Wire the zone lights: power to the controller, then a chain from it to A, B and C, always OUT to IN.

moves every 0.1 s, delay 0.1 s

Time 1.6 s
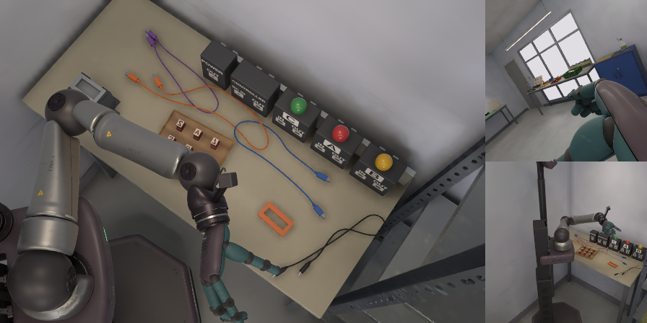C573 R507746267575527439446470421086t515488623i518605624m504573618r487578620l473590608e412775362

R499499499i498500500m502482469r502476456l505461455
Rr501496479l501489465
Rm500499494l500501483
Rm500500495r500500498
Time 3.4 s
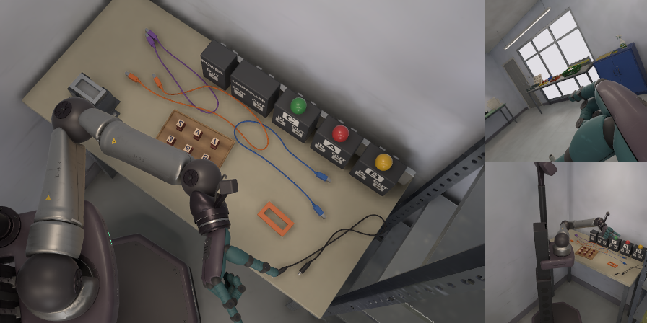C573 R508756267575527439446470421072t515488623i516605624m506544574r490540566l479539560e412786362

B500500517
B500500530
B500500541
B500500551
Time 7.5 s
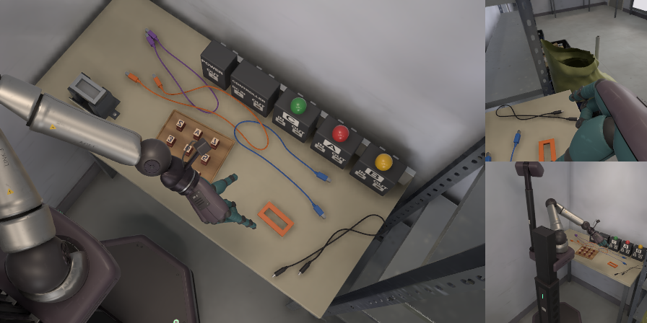C573 R502808321562575523535499407072t515488623i516605624m506544574r490540566l479539560e381733358

R489525511517491508500
R489518514518492505500
R492511514519494502500e550447452
R497505510518497499500e552455451
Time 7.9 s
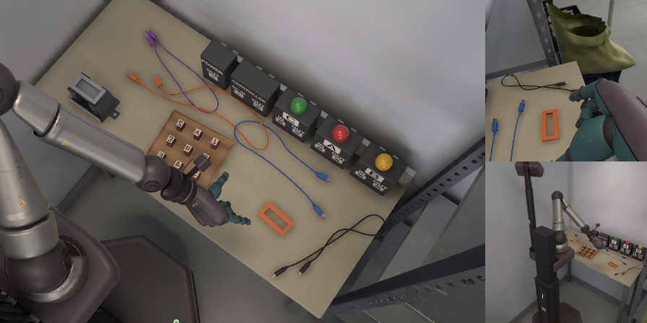C573 R498816326553574542543519412072t515488623i516605624m506544574r490540566l479539560e396714348

R503500503515502497500e551462452
R507496497512505496500e545471454
R508493492509507496500e539476456
R507492490506508496500e533480457
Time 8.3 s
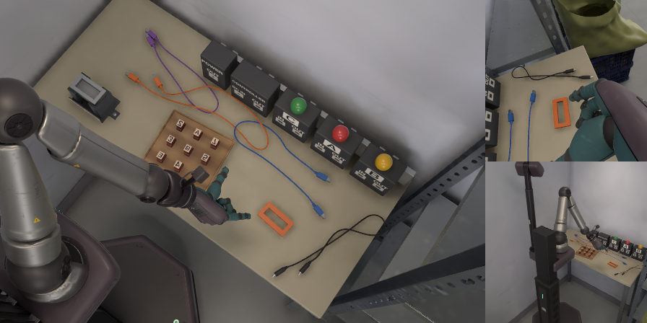C573 R499817328556564553543532416072t515488623i516605624m506544574r490540566l479539560e413701333

R504492488503507497500e528483459
R502493488501507499500e523486461
R501492488500506500500e518488463
R500492488499506500500e514490465
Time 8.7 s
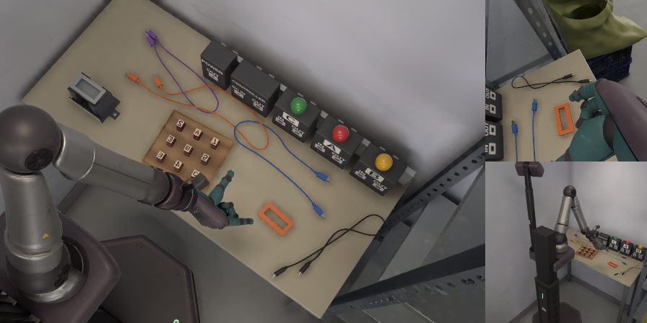C573 R501814325562561550537534414072t515488623i516605624m506544574r490540566l479539560e423695320

R500490488498505500500e510491466
R499490488498505501500e507492468
R498489488498505501500e504492470
R498489488497504501500e501493473
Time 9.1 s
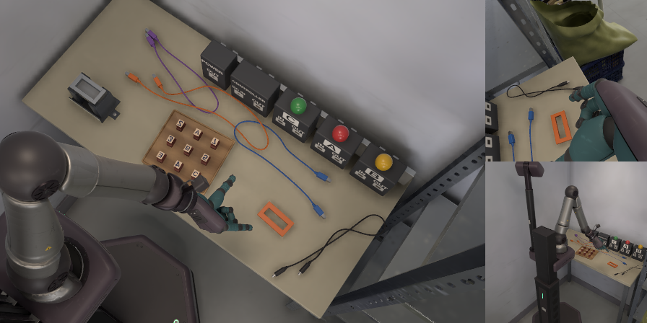C573 R501811321564562545531533411072t515488623i516605624m506544574r490540566l479539560e426692309

R497489488497504501500e499494475
R497489489497504501500e498495478
R497490490497504501500e497495481
R497491491497503502500e496496484
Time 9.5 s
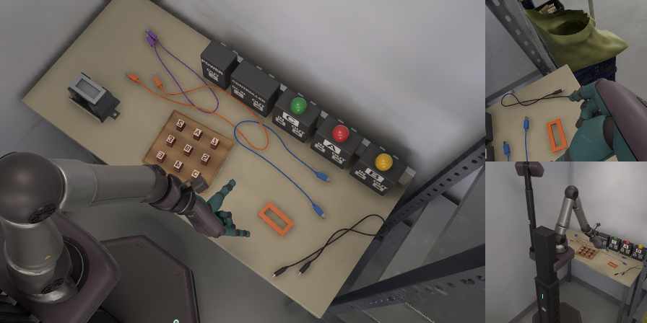C573 R500808317565564540527530408072t515488623i516605624m506544574r490540566l479539560e427690300

R497492492497502502500e496497486
R497493492498502501500e496497488
R498494493498502501500e497498491
R498496495e497498493
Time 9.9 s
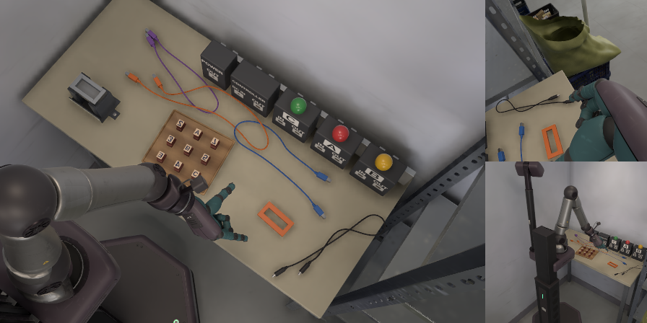C573 R499805315565566536524528407072t515488623i516605624m506544574r490540566l479539560e425688295

R499497497
R499498498
hold
hold
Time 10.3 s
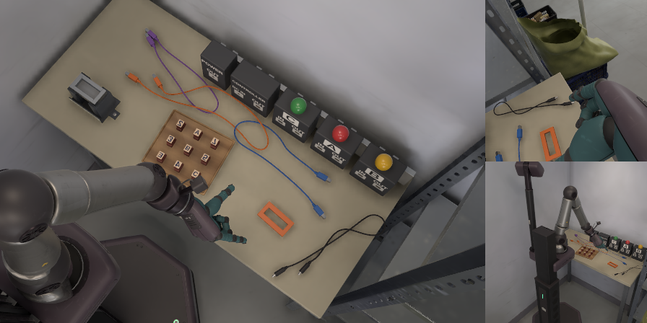C573 R499804314565567535522527406072t515488623i516605624m506544574r490540566l479539560e425688294

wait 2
R502505497499499500500t500506502i500494502
R506512493498498500500t500512501i500489501
R512524487496496501500i500488501
R518535482494493502500t500511499i500489496
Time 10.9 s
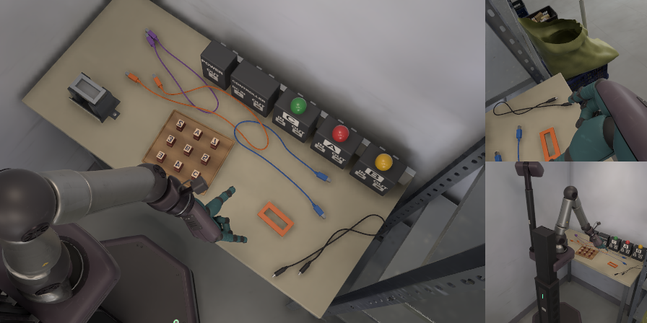C573 R499806313565567535523526406063t515493625i516599626m506544574r490540566l479539560e426689294

R524547477492491502500t500509495i500488489
R528555473490490503500t500511489i500487483
R530560471489489505500t501511484i501489486
R530561470487488508500t501510487i501490493
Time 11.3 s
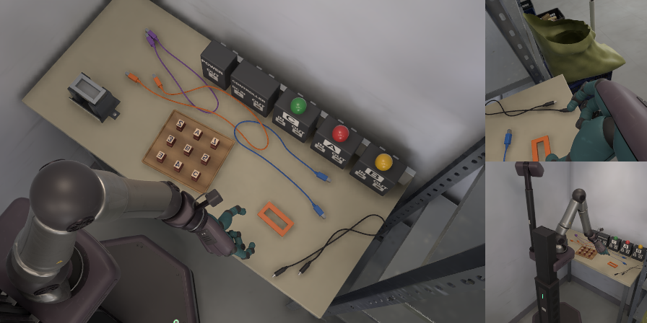C573 R506819307561572535531519407039t515508620i516581615m506544574r490540566l479539560e443696299

R530561469485487511500t501512492i501490498e560546502
R530560470484487513500t500510497i500495500
R528556472483489514500t500505499i500496500
R525550475484491513500i500498500
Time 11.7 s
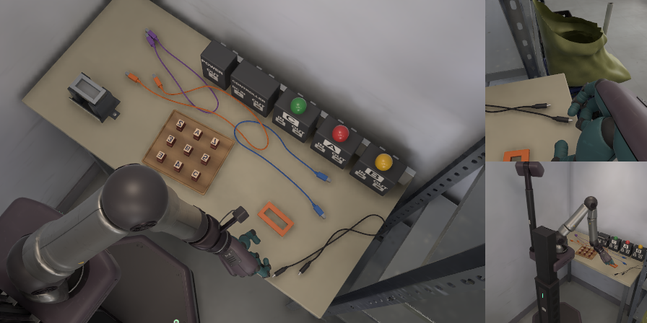C573 R516840297548583530542509410020t517522607i517570608m506544574r490540566l479539560e463710301

R519538481487493511500
R513527486491495508500t500502500
Rt500501499i500497499l500500499
R502506495t500505498i501493497m500500497r500500498l500500498
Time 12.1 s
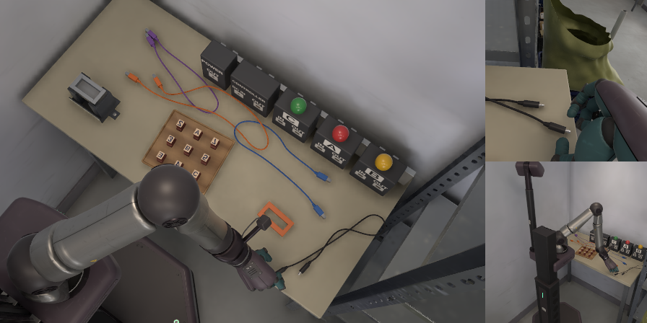C573 R523854290534592520550501413017t517524607i517568608m506544574r490540566l479539560e472722305

R500502498t500501499i500498499m501500500r500500499l500500499
Rt501501501i500502501m500500501r500500501l500500501
Rr500500501l500500501
hold
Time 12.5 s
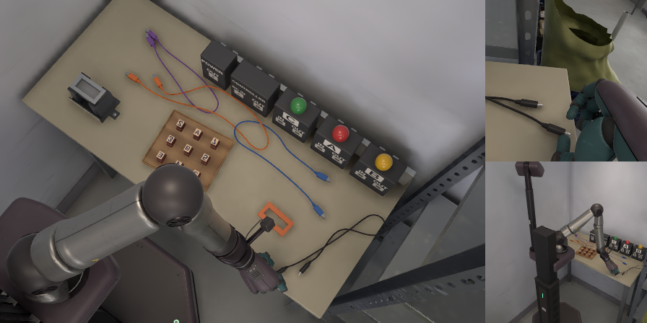C573 R523856289532593519551500414013t517526606i518565607m507543574r490540565l479539559e473723306

hold
hold
R498498500
hold
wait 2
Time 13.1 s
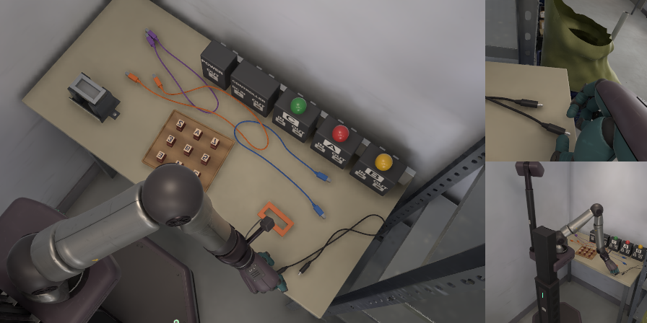C573 R523856289532593519551500414014t517526607i518567608m506544574r490540566l479539560e473723306

R499500499
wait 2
R501503499500499500500
R503508498
R506516497500498500500
R508521496
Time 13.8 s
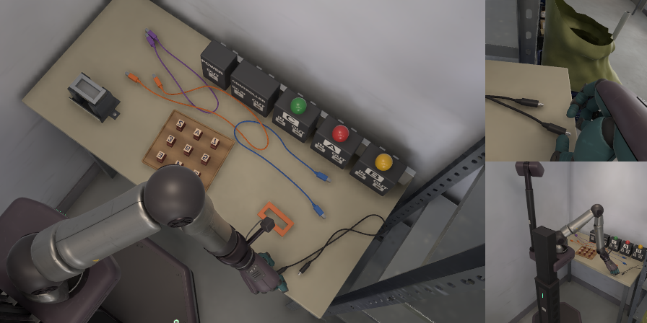C573 R524857289532593519551500414014t517526607i518567608m506544574r490540566l479539560e474724305

R507522497500498499500
R505520498
R502515499
R501510500t500505500i500495500
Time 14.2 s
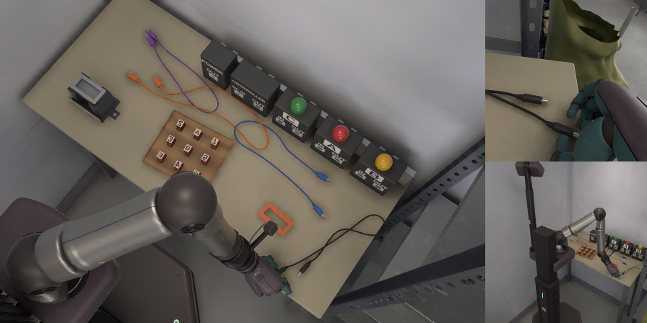C573 R526864288532593520553500415014t517526607i518567608m506544574r490540566l479539560e479730304

R500506500500500500500
Ri500495500
Ri501495500
Ri500495500
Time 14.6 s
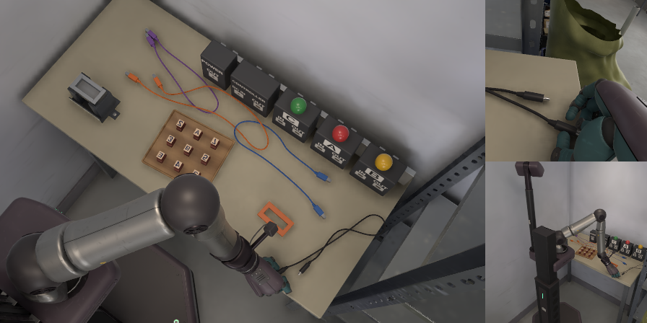C573 R527866288532593520553500415008t518531606i518563608m506543574r490540566l479539560e480733304

Rt499502500i500495500
Rt499503500i500495500
Rt499504500i500495500
Rt499499500i500500501
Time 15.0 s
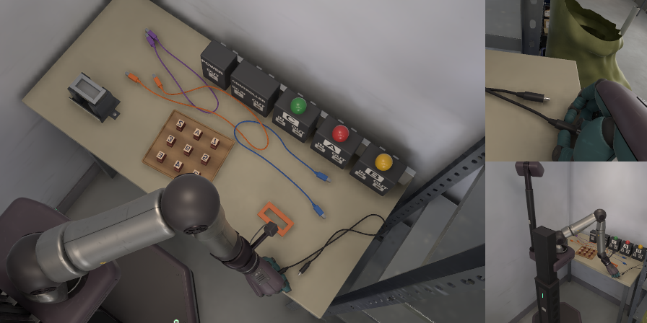C573 R527866288532593520553500415003t518533606i518557608m506543574r490540566l479539560e480733304

Rt499501499i500499499m500500499r500500499
Rt500503498i501497498m500500497r500500497l500500498
Rt500506498i501495497l501500497
Ri501495498m500500497r500500497
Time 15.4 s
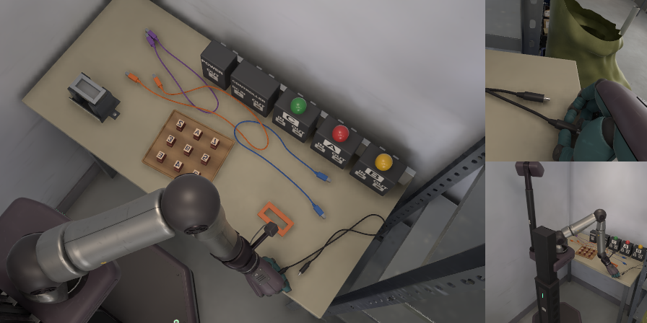C573 R527866288532593520553500415001t518534605i519557607m506544572r490540564l478539558e480733304

Ri501494498m500500497r500500497l501501497
Rm500500497r500500497
hold
Rm500500497r500500497l500500498
R498500500
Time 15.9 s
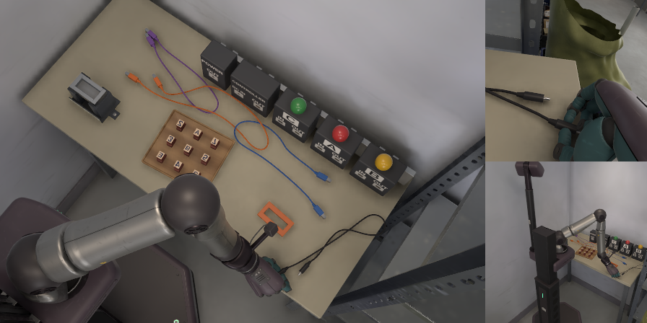C573 R527866288532593520553499415000t518535605i519556607m506544569r490540561l479540555e480733304

R498499500
R498496500m500500497r500501498l500501498
R497493499
R497490498t500503499i500495498
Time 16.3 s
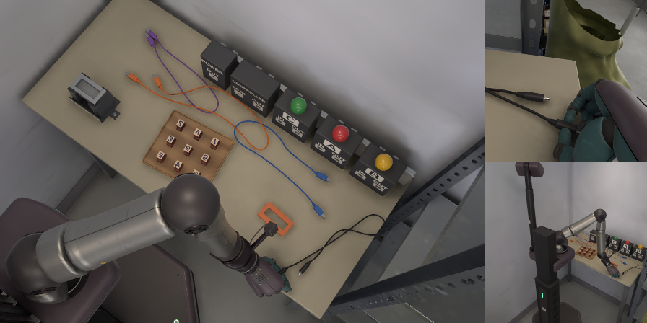C573 R526866288532593520553500415001t518535606i519557608m506544566r490540558l479540553e480733304

R496489498t500501499i500497498m500501499r499501499l500501499
R496490500500503500500t500501500i500497499m500501501r499502500l500500501
R495490503500507500500r500501501
R492489508500513500500m500500502r500501502
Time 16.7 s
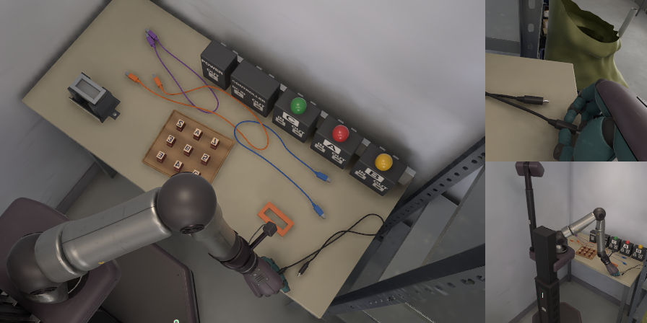C573 R526863288532593519552500415001t518534606i518557608m506544564r490541557l478541552e478730304

R488487513500520500500m500500502l501499501e485491528
R485486518500527500500t501503499i501496498r500500501e483490528
R482486521500532500500
R479489523500535500500t500504498i501495498
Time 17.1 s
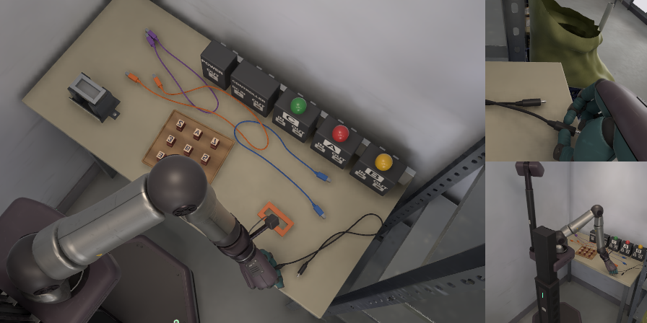C573 R523859291535593513535500406002t518534607i518556608m506544566r490542559l479540553e474727312

R478492524500536500500t500505498m500500499r500500499l500501499
R477496524500537501500t500506497i501494497m500500498r500501498
R477500525500537501500m500500497l500501498
R478504525501538501500t500507497i501493496r500501498
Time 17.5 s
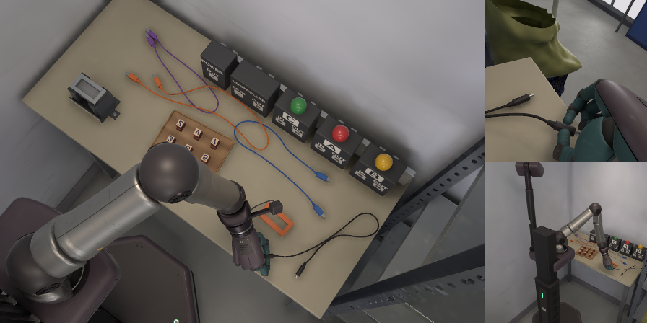C573 R517856298538592498497499400002t518534607i519556608m506544565r490542558l479541553e471726316

R479508524501537501500
R480511523501535501500
R482514521500532501500t501507496
R485516517500526500500t501507497i501494497
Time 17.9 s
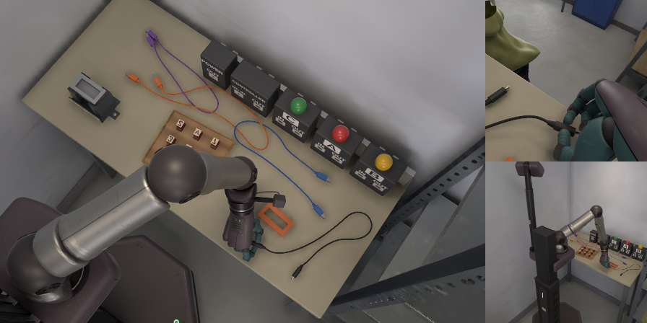C573 R510858305534593484457500410002t518534607i518556608m506544563r490543556l478541551e475732317

R489517512500520500500t501506497m500501499
R493516507500512500500t500504498i501496498m500501500
R496513503m500500502r500500501l500500501
R498510501i501497498m500499503r500499502l500500502
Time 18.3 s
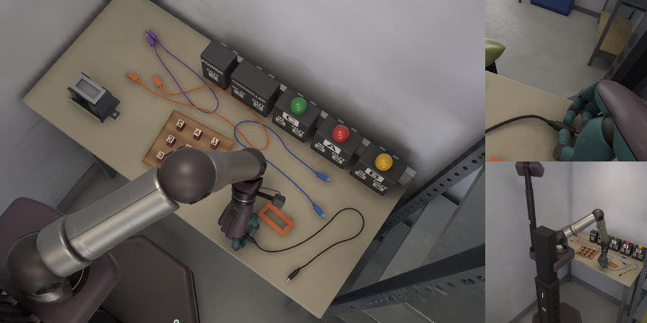C573 R506863310529593475436499423002t518534607i518556609m506545563r490543556l478541551e478739318

R499507500t500503499m500499502
Rt500501500i500499500m500500499r500500499l500500499
Rt500499501i500501501m500501498l500500499
Rt500496501i499504501m500501498
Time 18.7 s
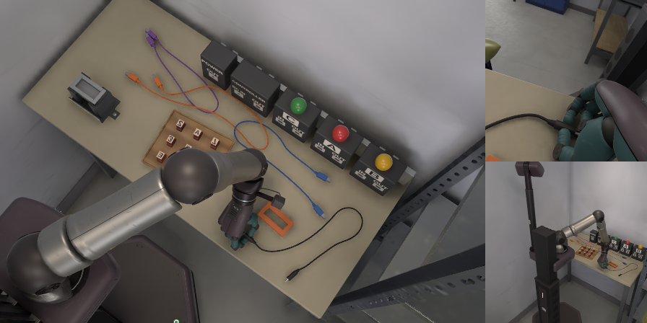C573 R506865310528593475434499424001t518534606i519556608m506544565r490542558l478541553e479741318

Rt500494501i499506500
Rt498490500i498513500m500499504r500499502l500500501
Rt498489501i498513500m500498507r500498506l501497503
Rt497490501i498511500m500498508l501498506
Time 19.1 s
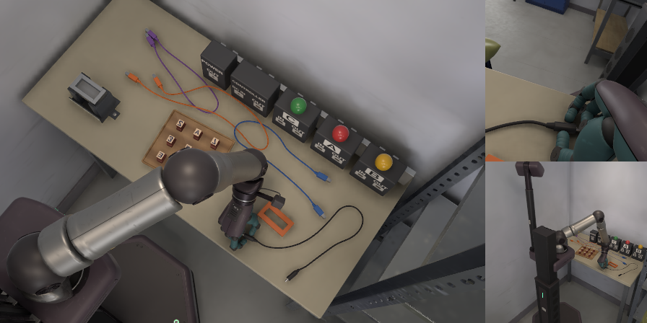C573 R506866310528593475434499424009t519529606i518562608m506545564r490542557l478541552e479742318

Rt498493501i499507500m500500506l500500504
Rt499499500i500500499m500500505r500500505l500500505
R500501499500500500500t500504499i501494499m500500501r500500502l501500502
Rt500507499i501491498m500500497r500501498l501500499
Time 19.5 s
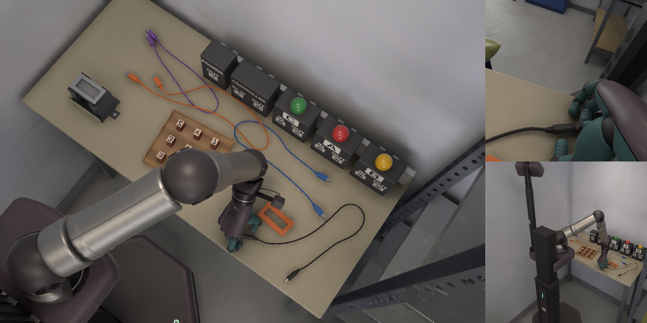C573 R506866310528593475434500424021t517521606i517572607m506543573r490540563l478540557e479741318

R499500499t500507499i501493499m500500497r500500497
R499496499m500500497r500500497l501500497
R500491501t499503500i500497500m500500497r499500497l500500498
R501483503t499498502i499504502m500500502r499501503l500499503
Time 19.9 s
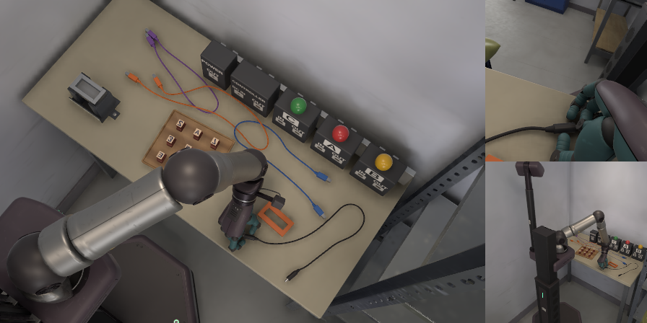C573 R506866310528593475434499425010t518529605i518564606m506543570r491541562l479540556e479741318

R502477505t500497502m500500505
R502473506
R502472507r500500502
R502475506
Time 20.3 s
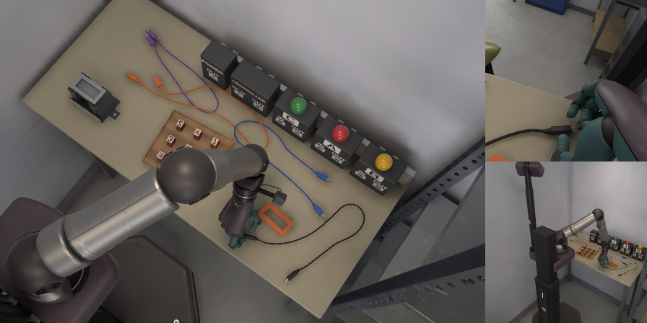C573 R506860312528593475434500424013t517527607i517567608m506543573r490541565l479539559e477737317

R501481504r500499501
R500488502
hold
hold
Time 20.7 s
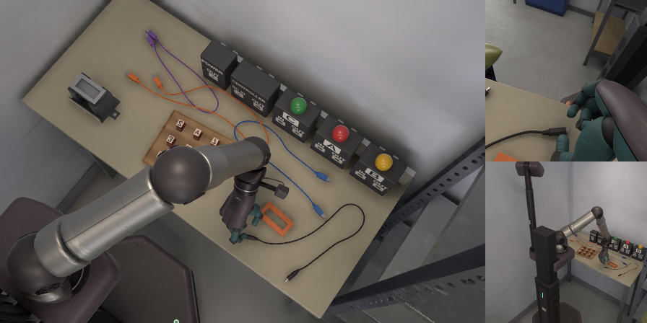C573 R507853314528593475434499424014t517527607i517568608m506543574r490540566l479539559e475733316

hold
hold
R500500499500503500500
R500500499500507500500
R500500498500513500500
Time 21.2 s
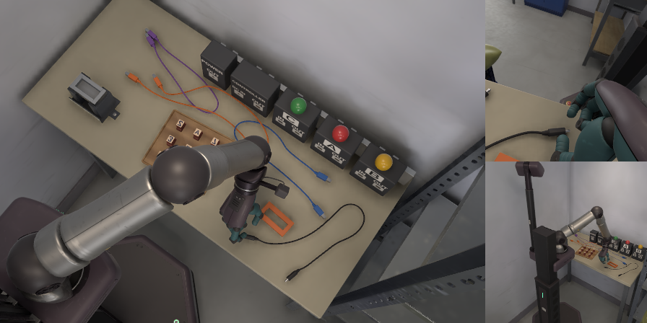C573 R507852314528593474433499425014t517527607i517568608m506543574r490540566l479539559e475732316

R500501498500520499500
R501501498500526499500e517517479
R501502497500532499500e522522468
R501502496499535500500e524525459
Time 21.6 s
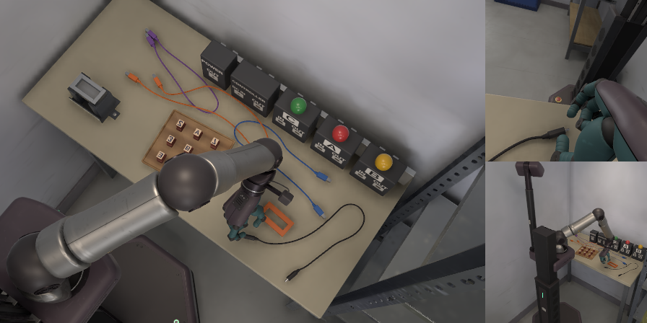C573 R507853313522592469418500442014t517527607i517568608m506543574r490540566l479539559e478735314

R501501495499536500500e522525457
R501501496499537500500e520526455
R501501496499537500500e517526454
R501501496499537500500e515528452
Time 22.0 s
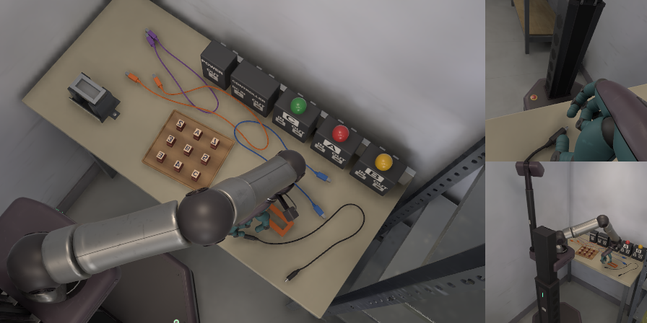C573 R507853312508592461402500479014t517527607i517568608m506543574r490540566l479539559e485743300

R501501496499537500500e511526451
R502501496499537500500e507525449
R501501495499536500500e505525450
R501501496500536500500e501522449
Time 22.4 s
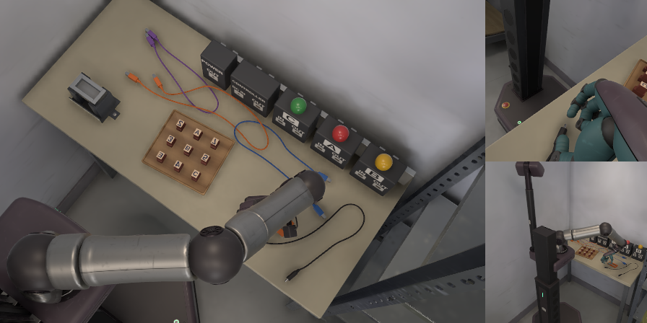C573 R507854311491591460402500520014t517527607i517568608m506543574r490540566l479539559e490751285

R501501495500537500500e498522447
R501501496500537500500e495523446
R501501495499537500500e492523446
R500501495499537501500e488524445
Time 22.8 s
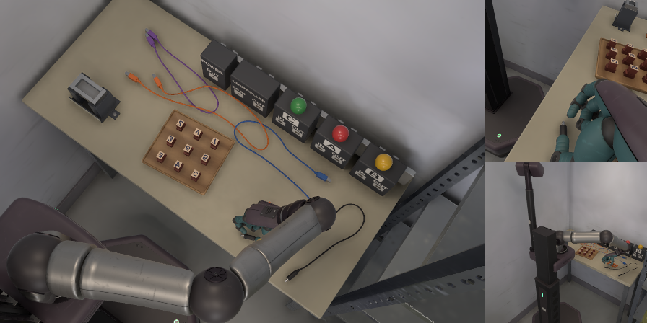C573 R507855309476591467418500558014t517527607i517568608m506543574r490540566l479539559e490759268

R501501495499537501500e483523444
R501501495500537501500e481523446
R500501495500537500500e477525445
R500502495500537500500e473525446
